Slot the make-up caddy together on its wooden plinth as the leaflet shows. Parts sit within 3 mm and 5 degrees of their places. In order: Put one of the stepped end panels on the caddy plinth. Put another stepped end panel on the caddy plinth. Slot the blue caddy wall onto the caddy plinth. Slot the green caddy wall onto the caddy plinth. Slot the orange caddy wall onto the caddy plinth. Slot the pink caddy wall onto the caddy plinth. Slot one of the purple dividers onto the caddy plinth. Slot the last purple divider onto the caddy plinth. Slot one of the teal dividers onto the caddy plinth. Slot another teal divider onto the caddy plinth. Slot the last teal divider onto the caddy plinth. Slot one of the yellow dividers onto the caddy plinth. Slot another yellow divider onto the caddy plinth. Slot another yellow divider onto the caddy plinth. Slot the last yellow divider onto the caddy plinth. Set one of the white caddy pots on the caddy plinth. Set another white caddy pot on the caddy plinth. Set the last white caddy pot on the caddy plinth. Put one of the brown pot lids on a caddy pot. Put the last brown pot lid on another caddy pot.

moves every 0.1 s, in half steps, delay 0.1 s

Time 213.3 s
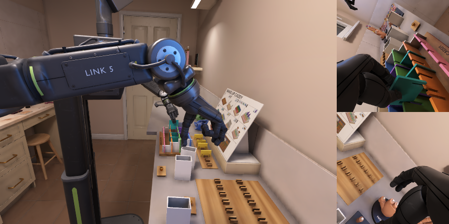C518 R525544335500600500597500523065t513501605i520578606m505578605r492534556l482533550e432513311 L516592492538592487487519597000t511467604i517455605m505456605r492464547l482465543e441527558

L496492500513518499500
L497492499511516499500
L497492499508512498500
L496494500506510499500
L496494500t503469482m499517489
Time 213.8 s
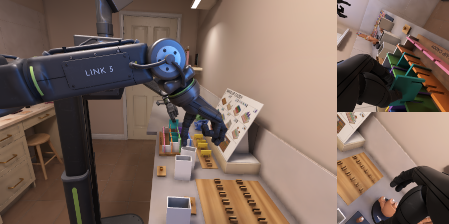C518 R525544335500600500597500523065t513501605i520578606m505578605r492534556l482533550e431513311 L516591492537592490498512599000t512467604i517455605m505456605r492464547l482465543e444527558

hold
hold
hold
L497498499502500499500
hold
L497498499504502498500
